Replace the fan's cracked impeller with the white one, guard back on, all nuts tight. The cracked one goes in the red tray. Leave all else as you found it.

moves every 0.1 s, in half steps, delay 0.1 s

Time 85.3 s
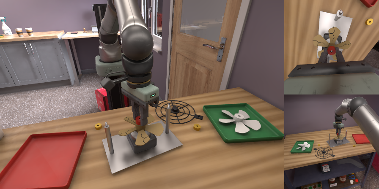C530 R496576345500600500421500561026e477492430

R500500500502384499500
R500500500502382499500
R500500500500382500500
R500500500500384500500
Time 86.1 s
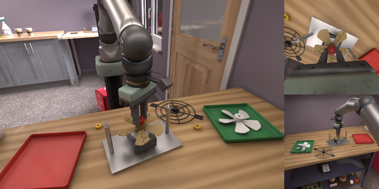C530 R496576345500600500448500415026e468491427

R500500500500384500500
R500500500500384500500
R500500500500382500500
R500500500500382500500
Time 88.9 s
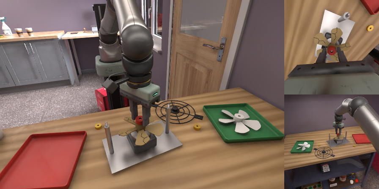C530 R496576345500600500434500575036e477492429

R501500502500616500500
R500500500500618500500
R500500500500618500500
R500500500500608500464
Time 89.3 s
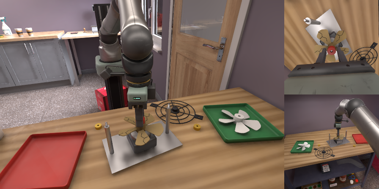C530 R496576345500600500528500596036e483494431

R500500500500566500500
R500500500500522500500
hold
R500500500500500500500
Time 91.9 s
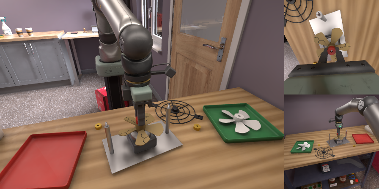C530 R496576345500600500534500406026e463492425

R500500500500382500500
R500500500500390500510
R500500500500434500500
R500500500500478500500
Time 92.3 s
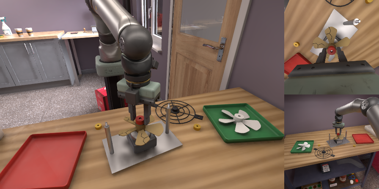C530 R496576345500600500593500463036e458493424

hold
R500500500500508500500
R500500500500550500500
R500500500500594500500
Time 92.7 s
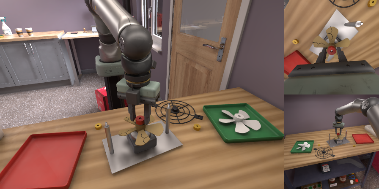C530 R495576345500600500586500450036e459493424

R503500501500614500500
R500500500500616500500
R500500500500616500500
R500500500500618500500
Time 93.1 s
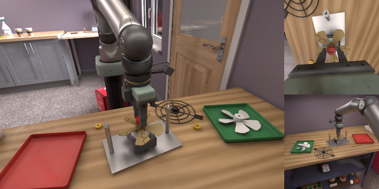C530 R496576345500600500527500404036e462492425

R500500500500618500500
R500500500500616500500
R500500500500616500500
R500500500500616500500
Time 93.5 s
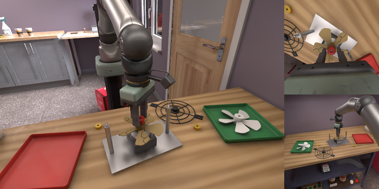C530 R496576345500600500442500419036e467491427

R500500500502616499500
R500500500502616499500
R500500500500616500500
R500500500500618500500
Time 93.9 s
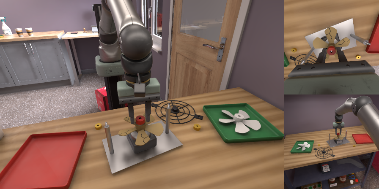C530 R496576345500600500400500495036e472491428

R500500500500618500500
R500502500500616500500
R500500500500616500500
R500500500500616500500
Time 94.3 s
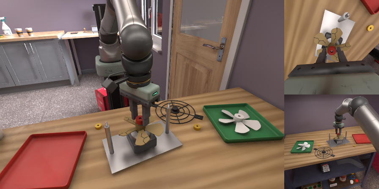C530 R496576345500600500434500575036e477492430

R501500502500616500500
R500500500500616500500
R500500500500616500500
R500500500500608500464
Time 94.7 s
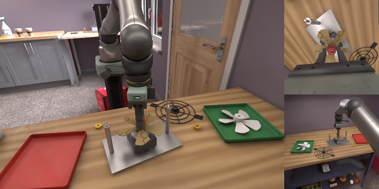C530 R496576345500600500517500599036e482493431

R500500500500568500500
R500500500500524500500
hold
hold
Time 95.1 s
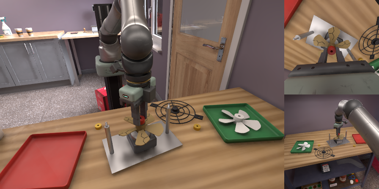C530 R496576345500600500555500583027e484494432

hold
R500500500500450500500
R500500500500400500500
R500500500500384500500
R500500500500384500500
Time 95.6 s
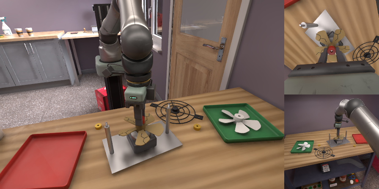C530 R496576345500600500510500599027e482493431

R500500500500382500500
R500500500500382500500
R500500500500384500500
R500500500500384500500
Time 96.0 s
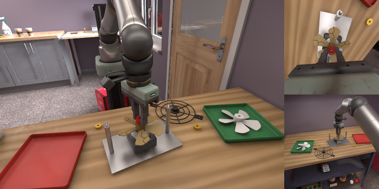C530 R496576345500600500428500570027e477492430

R499500498500382500500
R499500498500382500500
R500500500500384500500
R500500500500384500500e485500495
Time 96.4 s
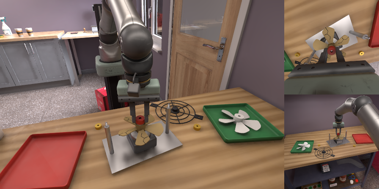C530 R496576345500600500403500476027e471491428

R500500500500384500500
R500500500500382500500
R500500500500382500500
R500500500500382500500
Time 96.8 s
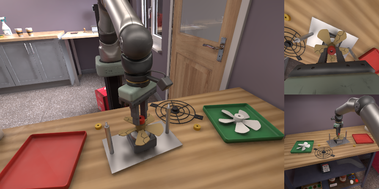C530 R496576345500600500448500415027e468491427

R500500500500384500500
R500498500500384500500
R500498500500382500500
R500498500500382500500
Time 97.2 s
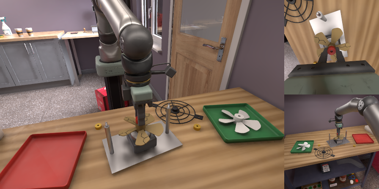C530 R496576345500600500534500406027e463492425

R500498500500384500500
R500496500500384500500
R500496500500382500500
R500498500500392500500
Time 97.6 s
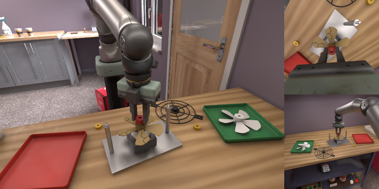C530 R496575345500600500595500468027e459493424

R500500500500434500500
R500500500500478500500
hold
hold
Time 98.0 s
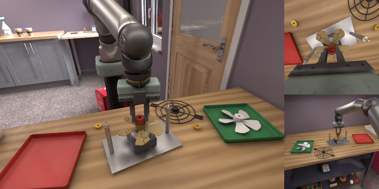C530 R496575345500600500600500509027e456494423

R501482502
R498466504500504500500
R486464516500520500500
R472474531502542499500
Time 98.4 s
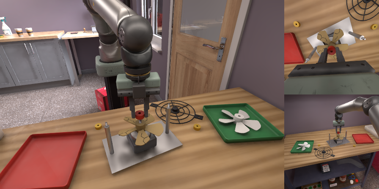C530 R495570345500600500600500505027e456492424

R455486549500568500500
R443498561500588500500
R443504563500596500500
R445508560502598499500
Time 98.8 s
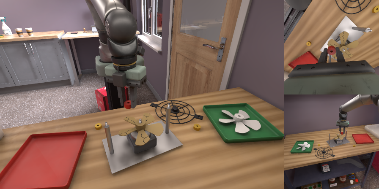C530 R485568357500600499587500451027e450478432

R448512557502598499500
R449518555501600502500
R454528552501600502500
R460538546500600500500
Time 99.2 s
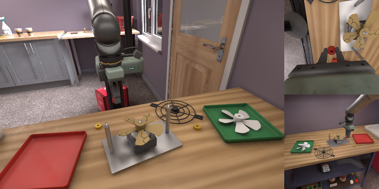C530 R473572369500600500530500404027e449467442

R463554539500600500500
R470566535502598499500
R478576525502590499500
R486578516501578502500
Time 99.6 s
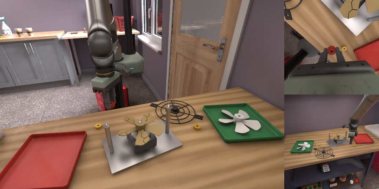C530 R466584378500600500456500410027e452465444

R493568507501554502500
R497554502500530500500
R498536501500514500500
R500520500
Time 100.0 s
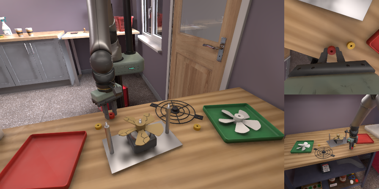C530 R464598379500600501427500432027e456471439

R501508502
R500502500
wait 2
R502502499500500500516
hold
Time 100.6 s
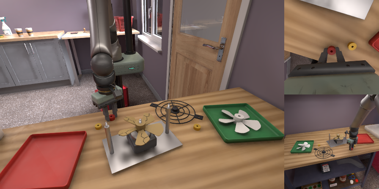C530 R464600379500600501427500432027e457473437

hold
hold
R500488500
R500470500
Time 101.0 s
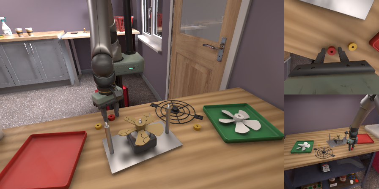C530 R464600379500600501427500432043e457473437

R502446496499504498500
R506424491500512500500
R517414482500518500503
R532414468500520500500
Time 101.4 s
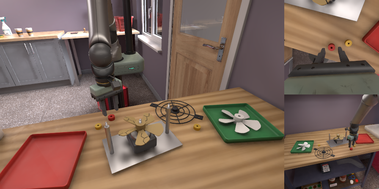C530 R465586378500600500423500437043e457466444

R542424453500524500500
R553440441500526500500e537516491
R561456432500526500500
R565470427500524500500
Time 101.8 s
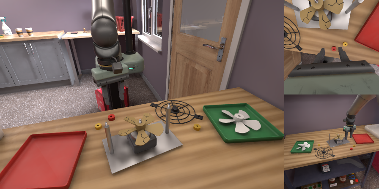C530 R474572369500600500413500450046e462466445

R564478428500522500500
R563482431500520500500
R557488439500516500500
R542498450500510500500
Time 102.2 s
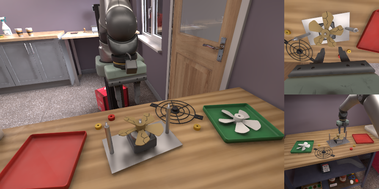C530 R488566353500600501406500466046e470478436

R528506466
R516512481
R507510493497500499500
hold
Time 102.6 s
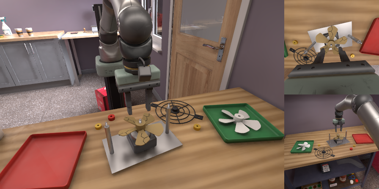C530 R496567345500600501405500470046e473489430

R500500500
hold
hold
hold
R500518500
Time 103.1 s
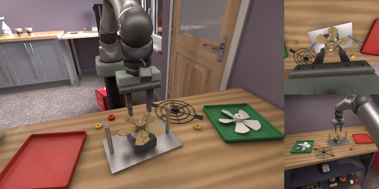C530 R496568345500600500405500470046e473488430

R500538500
R500550500
R500548500
R500536500
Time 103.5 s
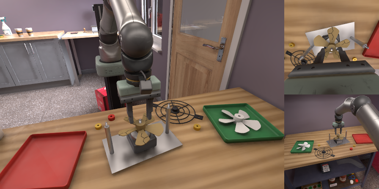C530 R496576345500600500405500470046e474491429

R500522500
R500510500
hold
hold
